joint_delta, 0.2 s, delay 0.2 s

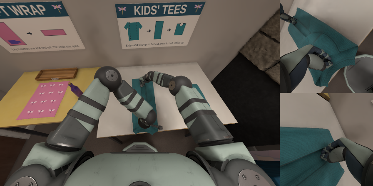R joints 91 -7 22 44 5 -17 -34, 657 -23 13, -5 -2 -100, 84 53 -6, 0, tips 13 33 104, 17 44 105, 3 44 105, -11 40 102. L joints 102 -16 55 115 60 17 36, 291 -38 16, -37 1 -93, -93 2 37, 3, tips 13 -32 104, 18 -47 105, 4 -47 105, -10 -48 102. Torso joints 755. Base. Head 0 56. Camera 125 0 676, 56 0 -83, 0 -100 0

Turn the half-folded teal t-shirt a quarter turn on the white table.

R512502500532488513488500t500500500i500501500m500501500r500499500 L463492528481546502521503t500501500i500494501m500499500r500500500 B500500500 E500500
